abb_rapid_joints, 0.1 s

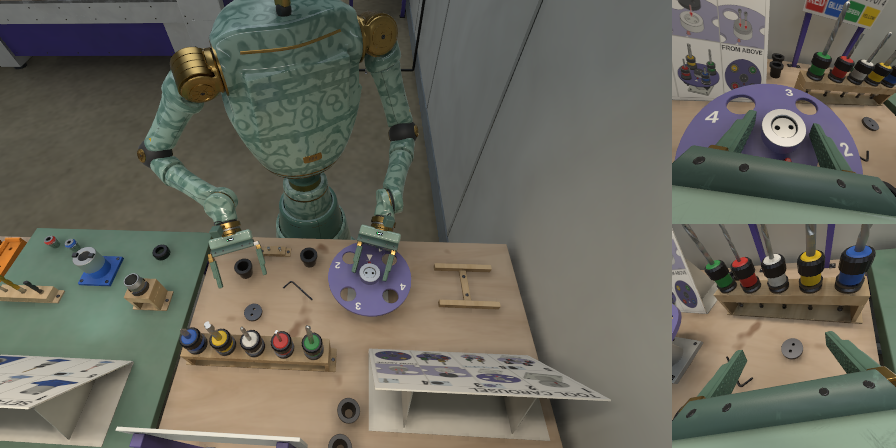R joints -19 40 -15 126 4 -57 -113, 398 -306 122, 82 -5 -57, -7 -100 0, 110. L joints 19 17 -40 92 -161 32 -13, 524 19 124, 69 -60 -41, -65 -76 0, 75. Torso joints 423. Base. Camera 921 -215 971, -56 20 -81, 38 93 -3
T_ROB_R: MoveAbsJ [-18.6,39.9,-14.5,125.9,3.7,-56.6,-112.8], vmax, fine, tool0;
T_ROB_R: g_MoveTo 110.0;
T_ROB_L: MoveAbsJ [19.4,16.9,-39.7,92.2,-160.6,32.4,-13.3], vmax, fine, tool0;
T_ROB_L: g_MoveTo 75.0;
Set_torso [423.3];
Set_base [0.0,0.0,0.0];

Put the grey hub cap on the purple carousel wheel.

T_ROB_R: MoveAbsJ [-17.9,37.6,-14.8,125.5,2.6,-58.6,-112.2], vmax, fine, tool0;
T_ROB_R: g_MoveTo 72.0;
T_ROB_L: MoveAbsJ [18.4,18.0,-39.0,95.0,-161.4,34.1,-12.9], vmax, fine, tool0;
Set_base [0.1,0.0,0.0];
